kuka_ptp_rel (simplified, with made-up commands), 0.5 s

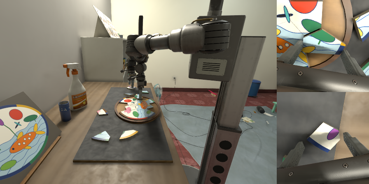R joints 90 26 -125 66 -57 14 -82, 618 -320 51, 0 0 -100, 59 -81 0, 95. L joints 84 -16 -111 73 -71 0 21, 456 -90 56, 0 1 -100, 37 -93 -1, 91. Torso joints 872. Camera 153 883 449, 29 -89 -34, -95 -32 2

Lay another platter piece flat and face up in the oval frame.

R: PTP_REL {A1 -1.86, A2 -0.63, A3 -0.24, A4 -1.81, A5 1.24, A6 -0.18, A7 -0.54}
L: PTP_REL {A1 -0.90, A2 0.40, A3 -0.60, A4 0.22, A5 0.72, A6 -0.79, A7 -0.51}
L: GRIP(85.4)
